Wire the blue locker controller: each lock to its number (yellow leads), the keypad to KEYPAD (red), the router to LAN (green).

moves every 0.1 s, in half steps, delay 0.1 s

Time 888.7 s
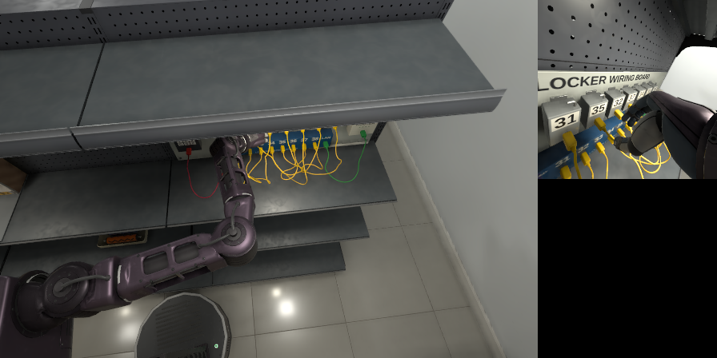C561 R485672388493588546582479553025t512520604i518558605m504558605r489559602l477560592e481636288

R495498498e500500496
Re498500501
hold
hold
hold
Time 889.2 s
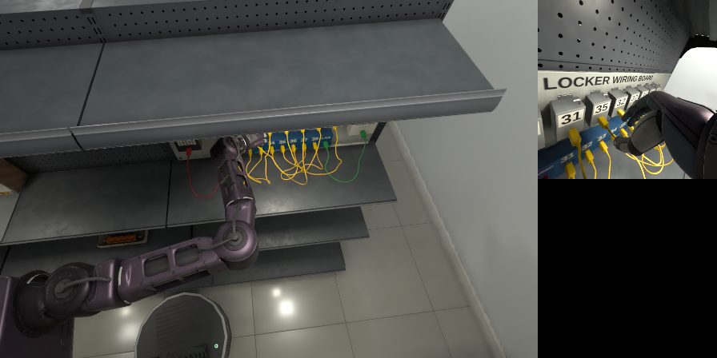C561 R484672388491588547580479556025t512520604i518558605m504558605r489559602l477560592e482637287

hold
hold
R496500502
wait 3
R494498497503502501500i500501500r500498500l500498500
R490496494505506506500t501507499i499497500m500498500
R484496490508512511500t500502500i500498500
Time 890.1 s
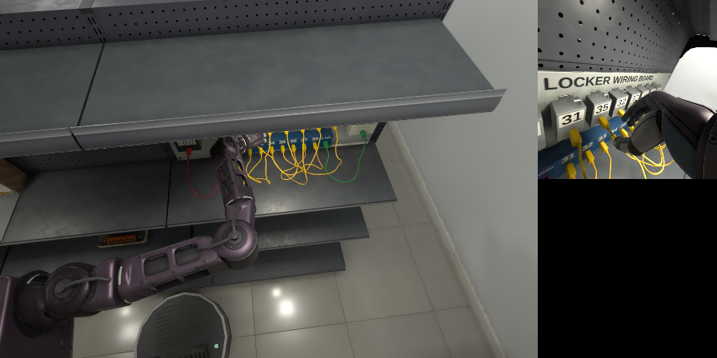C561 R484672388491587548581478555025t512520604i518558605m504558605r489558602l477560592e482637287

R481494490510518515500t501510498i500495499m500497499
R474496489513524520500t500498500i500501500m500501500
R470498491516530526500t500497501i500501501m500500501
R469504493517530527500m500501501
R470510500517528525500
